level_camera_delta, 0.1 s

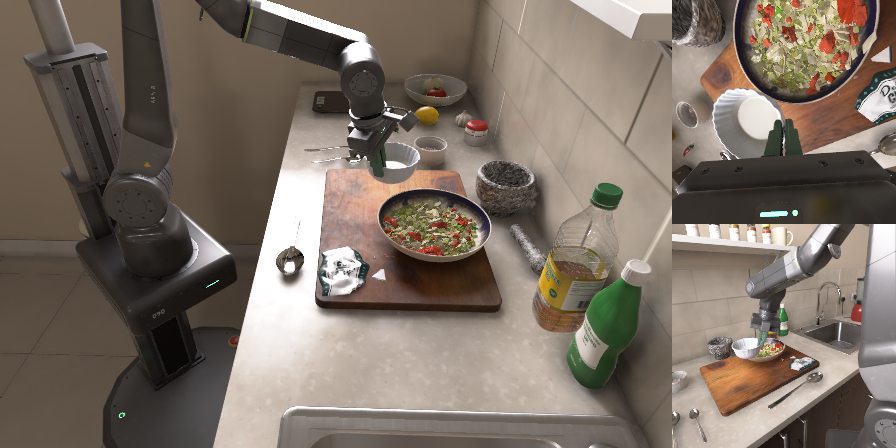R 91 496 829, 22 96 18, -50 27 -82, 3. Camera 1556, 0 61 79, 100 0 0

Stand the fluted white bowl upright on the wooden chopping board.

R474513535501509500497
